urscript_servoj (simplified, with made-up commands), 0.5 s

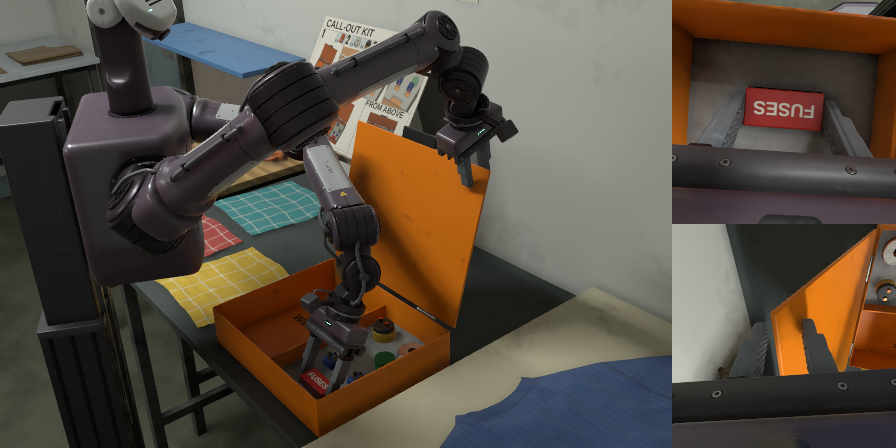R joints 133 28 -121 78 -64 39 30, 612 -129 1134, 23 30 -93, -85 -40 -34, 32. L joints 86 -16 -107 71 -62 26 -155, 305 -205 814, -42 -20 -89, -42 91 -1, 70. Torso joints 683. Base. Camera 175 -1244 1646, 15 88 -45, 98 -20 -6
right: servoj([2.3202, 0.4871, -2.1086, 1.3581, -1.1100, 0.6799, 0.5192])
right: rq_move(181)
left: servoj([1.4937, -0.2762, -1.8726, 1.2364, -1.0759, 0.4581, -2.7033])
left: rq_move(94)
set_torso([0.683])
set_base([0.000, 0.000, 0.0000])

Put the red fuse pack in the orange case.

right: servoj([2.3195, 0.4873, -2.1082, 1.3576, -1.1089, 0.6796, 0.5192])
right: rq_move(182)
left: servoj([1.4926, -0.2783, -1.8740, 1.2345, -1.0769, 0.4599, -2.7027])
left: rq_move(59)
set_base([0.000, 0.000, -0.0003])
